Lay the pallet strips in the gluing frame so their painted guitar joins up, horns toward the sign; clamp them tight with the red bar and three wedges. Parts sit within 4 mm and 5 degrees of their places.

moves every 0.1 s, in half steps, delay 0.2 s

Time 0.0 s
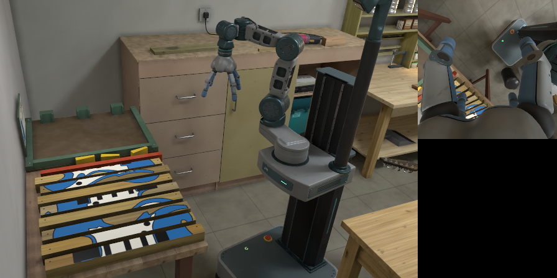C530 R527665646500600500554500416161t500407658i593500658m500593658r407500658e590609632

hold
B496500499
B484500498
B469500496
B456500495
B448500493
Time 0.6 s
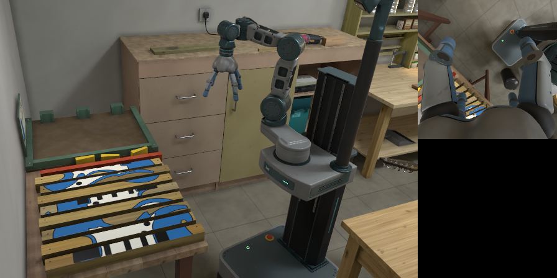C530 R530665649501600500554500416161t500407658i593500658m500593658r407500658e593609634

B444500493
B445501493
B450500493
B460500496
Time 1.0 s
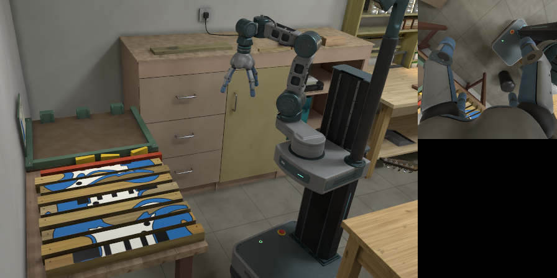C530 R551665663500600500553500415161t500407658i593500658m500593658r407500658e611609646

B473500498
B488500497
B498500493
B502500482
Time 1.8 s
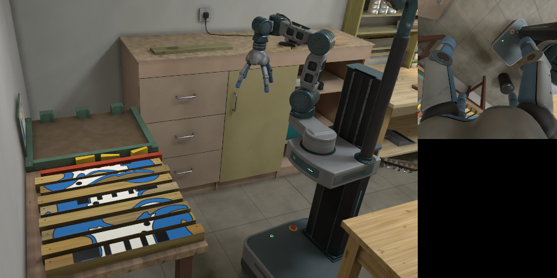C530 R567665678500600500546500411161t500407658i593500658m500593658r407500658e629609656

B502500430
R501500502 B502500427
B502500426
B502500429
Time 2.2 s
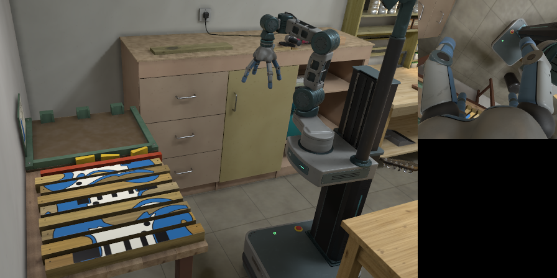C530 R578665693500600500527500404161t500407658i593500658m500593658r407500658e634609660

B502500434
B502500442
B501500451
R499498498 B501500463
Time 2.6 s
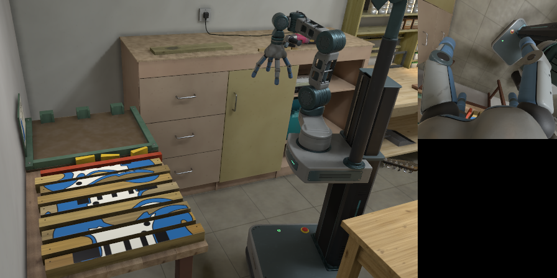C530 R593665706500600500506500400161t500407658i593500658m500593658r407500658e640609662

B501500476
B501500490
R497500500 B504500498
R499500498 B513500499
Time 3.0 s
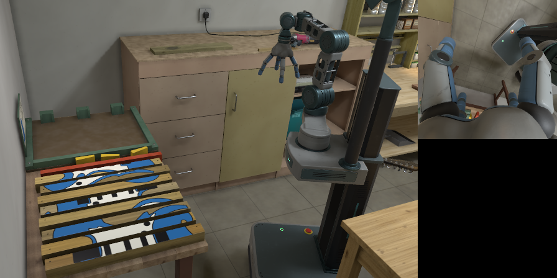C530 R601665712500600500496500400161t500407658i593500658m500593658r407500658e644609663

B523500496
B533500493
B541500490
B549499488
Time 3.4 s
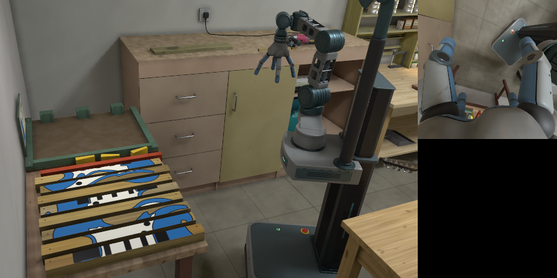C530 R594665712500600500495500400161t500407658i593500658m500593658r407500658e639609663

B556499486
B561499487
B564499487
B566499486
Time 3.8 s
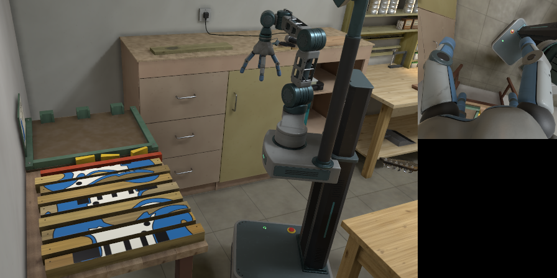C530 R575665715500600500492500400161t500407658i593500658m500593658r407500658e619609664

B568499485
B567499486
B564499486
B560499487
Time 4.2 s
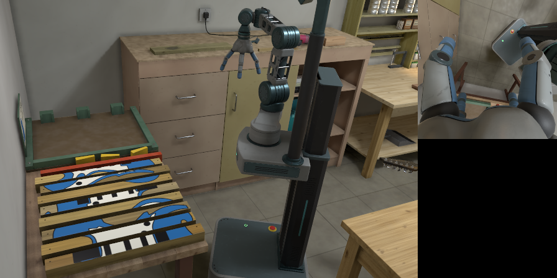C530 R549665720500600500487500401161t500407658i593500658m500593658r407500658e592609667

B555499488
B549499490
B541500492
B533500494
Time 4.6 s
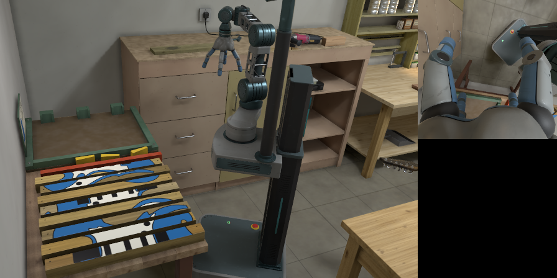C530 R527665725500600500483500401161t500407658i593500658m500593658r407500658e567609671

B523500495
B513500496
B507500502
B511500513
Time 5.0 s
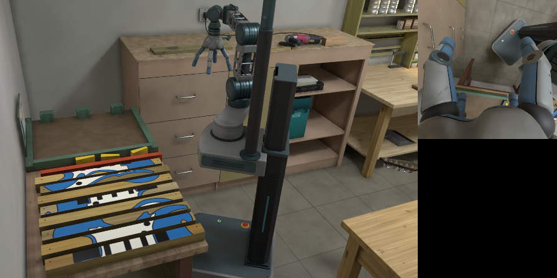C530 R516665728500600500482500402161t500407658i593500658m500593658r407500658e553608674

B519500527
B523501533
B517500524
hold
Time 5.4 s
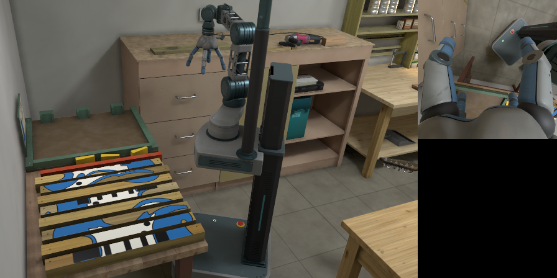C530 R506665727500600500486500401161t500407658i593500658m500593658r407500658e546609674

B501500499
B501500500
B502500503
B504500505
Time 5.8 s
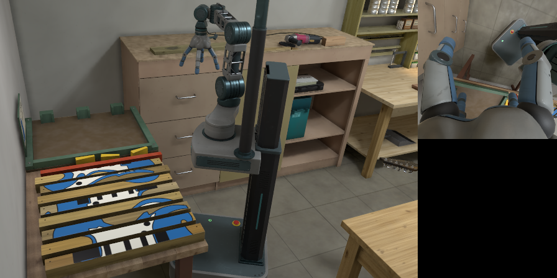C530 R500665726500600500489500401161t500407658i593500658m500593658r407500658e540609675

B505500507
B506500508
B507500510
B508500510
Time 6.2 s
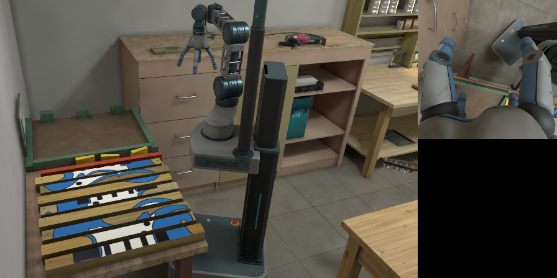C530 R497665726500600500491500400161t500407658i593500658m500593658r407500658e538609675

B508500511
B508500512
B509500513
B510500513
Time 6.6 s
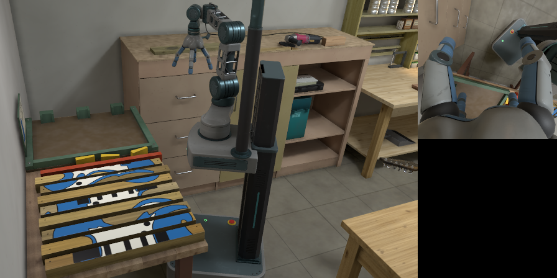C530 R491665725500600500494500400161t500407658i593500658m500593658r407500658e534609675

B510500513
B511500513
B511500514
B511500514
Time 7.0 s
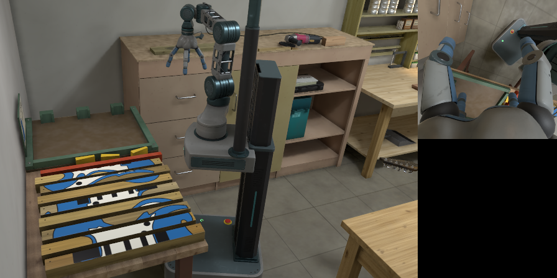C530 R483665723500600500498500400161t500407658i593500658m500593658r407500658e528609675

B510500514
B510500514
B510500514
B510500513
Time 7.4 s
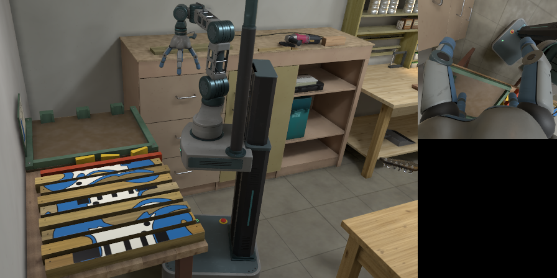C530 R475665721500600500502500400161t500407658i593500658m500593658r407500658e522609675

B509500512
B509500511
B508500510
B508500510
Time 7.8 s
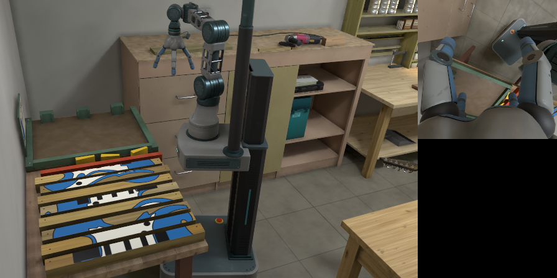C530 R468665719500600500506500400161t500407658i593500658m500593658r407500658e517609675

B507500509
B506500508
B505500506
B504500505
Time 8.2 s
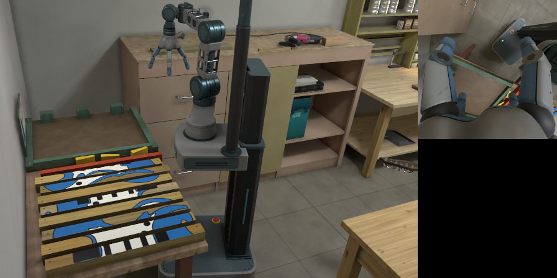C530 R462665717500600500509500400161t500407658i593500658m500593658r407500658e512609674

B503500504
hold
hold
B500500500
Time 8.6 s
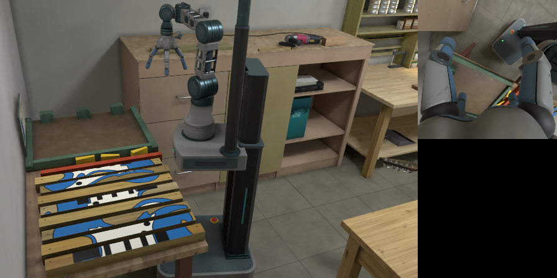C530 R459665716500600500511500401161t500407658i593500658m500593658r407500658e510609674

B501500500
B502500501
B502500502
B502500504
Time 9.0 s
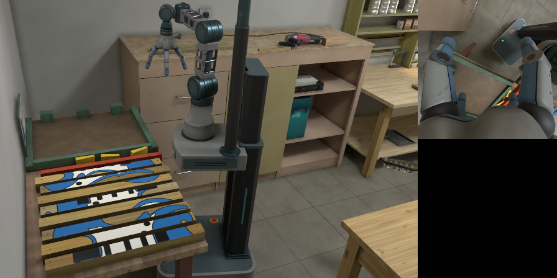C530 R459665716500600500511500401161t500407658i593500658m500593658r407500658e509609674

B503500505
B504500505
B504500505
B504500506
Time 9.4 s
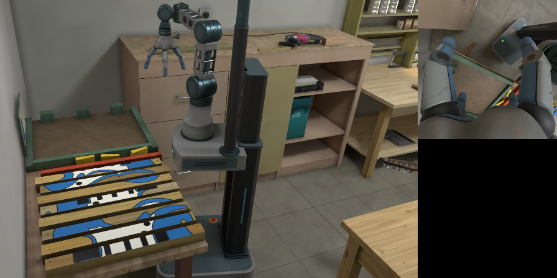C530 R457665715500600500512500401161t500407658i593500658m500593658r407500658e508609674

B504500506
B505500507
B505500507
B505500507
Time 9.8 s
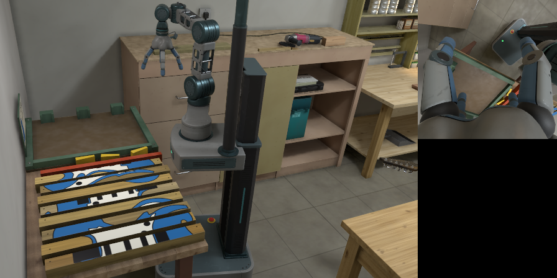C530 R454665714500600500513500401161t500407658i593500658m500593658r407500658e506609673

B505500507
B506500507
B506500507
B505500506
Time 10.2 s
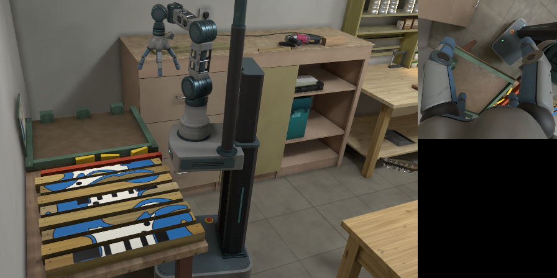C530 R450665712500600500516500401161t500407658i593500658m500593658r407500658e503609673

B499500499
hold
hold
hold
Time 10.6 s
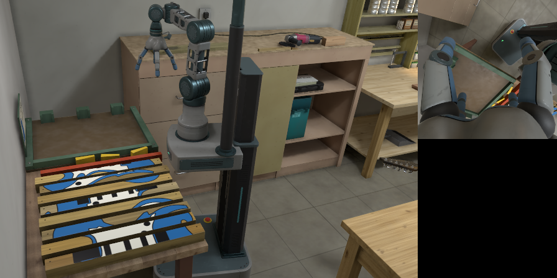C530 R448665711500600500517500401161t500407658i593500658m500593658r407500658e501608672

hold
hold
hold
hold
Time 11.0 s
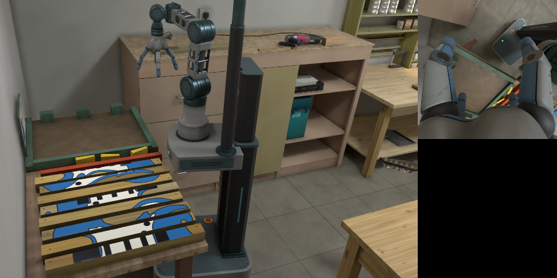C530 R449665711500600500516500401161t500407658i593500658m500593658r407500658e501609673

hold
hold
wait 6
B498500498
B496500495
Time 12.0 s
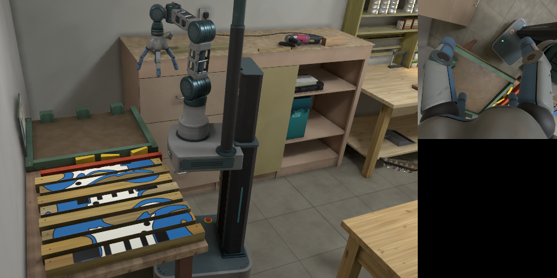C530 R449665711500600500516500401161t500407658i593500658m500593658r407500658e501609673

B495500492
B496500492
B501500502
R499500498i505500498r495500498
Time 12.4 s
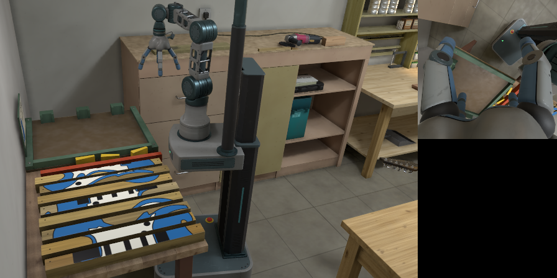C530 R451665713500600500515500401161t500407658i593500658m500593658r407500658e503609673

R495500497i515500493r485500493
Ri525500485r475500485
R504500502
Ri514500490r486500490
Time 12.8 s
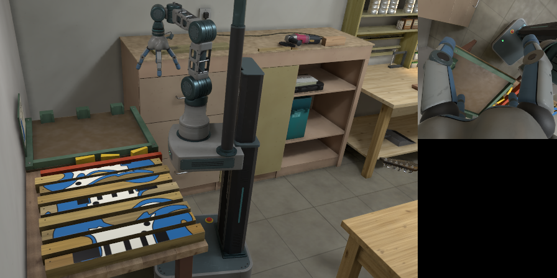C530 R450665712500600500515500401161t500407658i603500654m500593658r397500654e503609673

Ri510500492r490500492
hold
hold
hold
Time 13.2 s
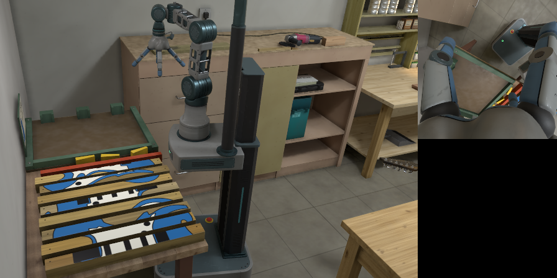C530 R450665712500600500515500401161t500407658i622500640m500593658r378500640e503609673

Re511500501
Re520500501
Re524500500
Re523500499
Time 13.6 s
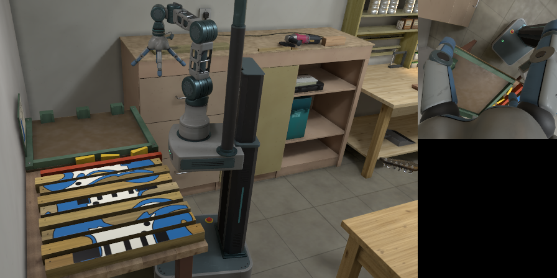C530 R450665712500600500515500401161t500407658i624500638m500593658r376500638e503609673

R500498500
Re517500498
hold
Rt500501500m500499500
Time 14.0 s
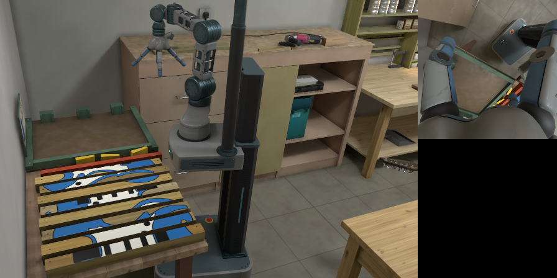C530 R450665712500600500515500401161t500407658i624500638m500593658r376500638e507609673

R494502490500508500500t500512500m500488500e510502499
R481510472500520500500e510502499
R467520447500536500500t500511499m500489499e502504499
R451528428500554500500t500511499m500490499e492506497
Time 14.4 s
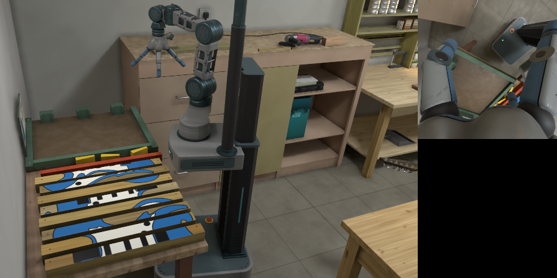C530 R449666711500600500512500401153t500414658i624500638m500586658r376500638e510609673

R442536412500562500500t500512500m500489500e484508500
R439538402500566500500t500513500m500488500
R438538395500564500500t500513500m500488500
R437538391500564500500t500512500m500488500
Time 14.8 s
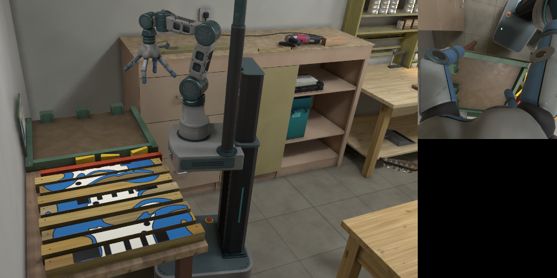C530 R439672695500600500473500404125t500429657i624500638m500573658r376500638e508610673

R440536385498562501500t500512500m500488500
R445534381498560501500t500512500m500488500
R452534380498558501500t500512500m500488500
R459534377497558500500t500512500m500488500
